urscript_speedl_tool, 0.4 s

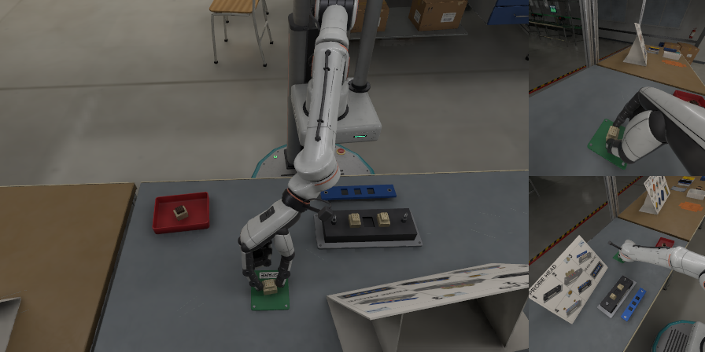R -19 802 378, 7 88 -47, -99 0 -14, 13, tips 21 42 177, 22 90 178, 10 62 95, -14 58 85, -30 57 77. Base. Camera 840, -3 75 66, 100 4 0

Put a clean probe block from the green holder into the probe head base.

speedl(in_tool([0.041, -0.022, -0.095, 0.12, -0.07, -0.28]), a=5)
rq_move(255)
set_thumb([0.000, 0.000, 0.000])
set_index([0.000, 0.000, 0.000])
set_middle([0.000, 0.000, -0.010])
set_ring([-0.002, 0.001, -0.006])
set_little([-0.001, 0.003, -0.008])
set_base([0.000, 0.000, 0.000])
